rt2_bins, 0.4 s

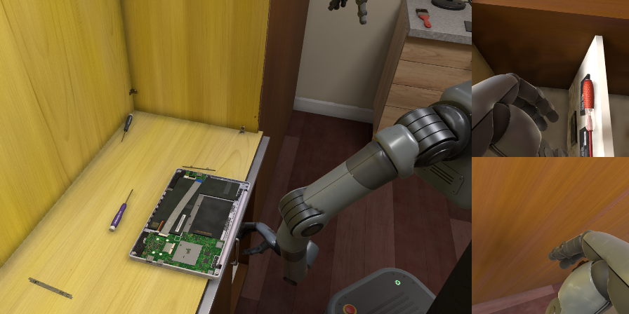R 533 33 1159, 0 0 -100, 100 0 0, 96, tips 17 -13 122, 29 106 124, 6 107 125, -18 107 121. L 411 404 494, 41 67 -62, -91 24 -35, 35, tips 17 -21 124, 26 -72 125, 6 -72 125, -15 -72 121. Camera -317 909 1582, 66 -41 -63, -50 -87 4

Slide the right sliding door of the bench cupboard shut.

0 128 128 128 128 128 128 0 128 128 128 128 128 128 128 128 128 128 128 128 90 130 152 175 134 92 163 128 128 128 128 128 128 128 128 128 128 128 128
